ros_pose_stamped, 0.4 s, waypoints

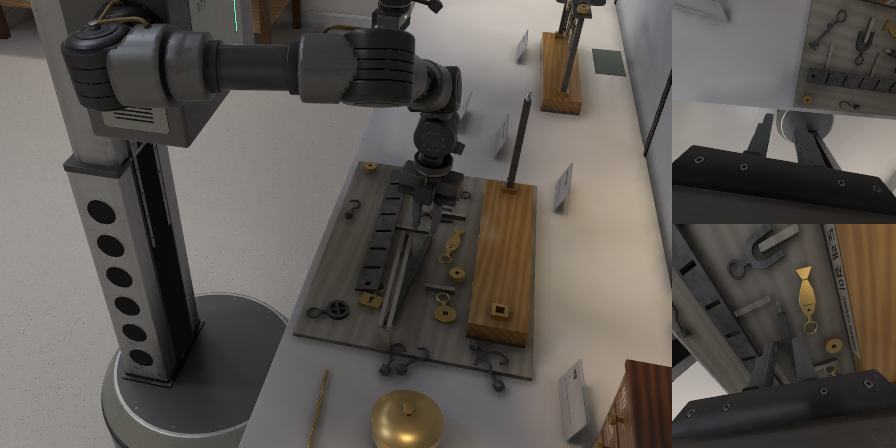R 524 -23 824, -1 0 -100, 98 -20 0, 25. L 391 325 975, 1 -9 -100, -11 -99 9, 31. Base. Camera 578 -1038 1647, -17 75 -64, 97 23 1
right_pose: {position: {x: 0.5243, y: -0.0230, z: 0.8239}, orientation: {x: -0.774, y: -0.634, z: 0.003, w: 0.000}}
right_gripper: {position: 0.0245}
left_pose: {position: {x: 0.3906, y: 0.3248, z: 0.9751}, orientation: {x: 0.998, y: -0.054, z: 0.007, w: 0.043}}
left_gripper: {position: 0.0306}
base: {forward: 0.0000, left: 0.0000, turn_left: 0.000}

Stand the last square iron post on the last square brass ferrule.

right_pose: {position: {x: 0.5292, y: -0.0180, z: 0.8025}, orientation: {x: -0.766, y: -0.643, z: 0.000, w: -0.001}}
left_pose: {position: {x: 0.3739, y: 0.3312, z: 0.9819}, orientation: {x: 1.000, y: -0.004, z: -0.001, w: 0.000}}
base: {forward: 0.0001, left: 0.0000, turn_left: 0.000}
